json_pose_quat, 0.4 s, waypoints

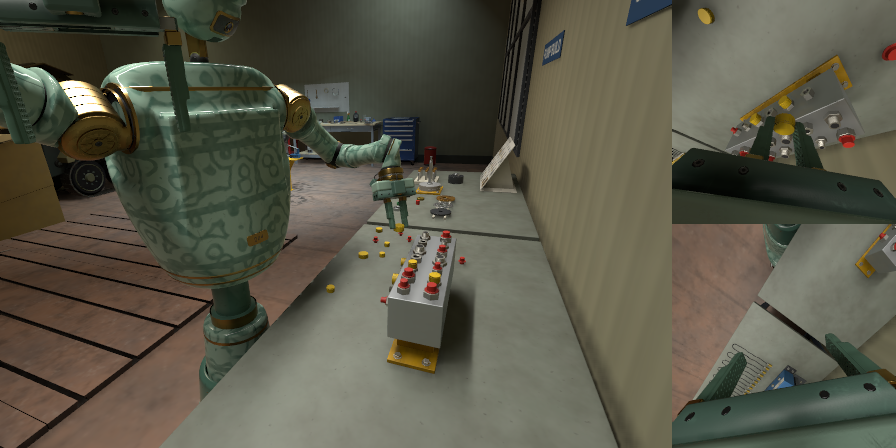R 382 -332 1383, 0 0 -100, 42 91 0, 110. L 322 345 1064, 33 -26 -91, 60 80 -1, 27. Base. Camera 732 -460 1395, -58 74 -34, 80 60 -4
{"right": {"position": [0.382, -0.332, 1.383], "rotation": [0.001, 0.216, 0.976, 0.000], "gripper": 0.110}, "left": {"position": [0.322, 0.345, 1.064], "rotation": [0.201, 0.311, 0.926, -0.073], "gripper": 0.027}, "base": [0.000, 0.000, 0.000]}

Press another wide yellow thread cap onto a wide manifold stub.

{"left": {"position": [0.427, 0.297, 1.097], "rotation": [0.201, 0.351, 0.910, -0.085], "gripper": 0.000}}
